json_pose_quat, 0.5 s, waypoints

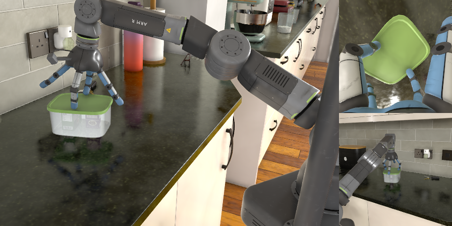R 518 464 96, 10 13 -99, 81 -59 0, 89, tips 0 -54 147, 111 0 133, 1 51 146, -112 0 131. Camera -449 759 477, 79 -48 -39, -50 -86 4
{"arm": {"position": [0.518, 0.464, 0.096], "rotation": [0.037, -0.888, -0.452, -0.072], "gripper": 0.089, "thumb": [0.000, -0.054, 0.147], "index": [0.111, 0.000, 0.133], "middle": [0.001, 0.051, 0.146], "ring": [-0.112, 0.000, 0.131]}}

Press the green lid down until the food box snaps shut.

{"arm": {"position": [0.519, 0.464, 0.083], "rotation": [0.037, -0.888, -0.453, -0.068], "gripper": 0.092, "thumb": [0.000, -0.053, 0.147], "index": [0.114, 0.000, 0.129], "middle": [-0.001, 0.056, 0.147], "ring": [-0.116, 0.000, 0.128]}}
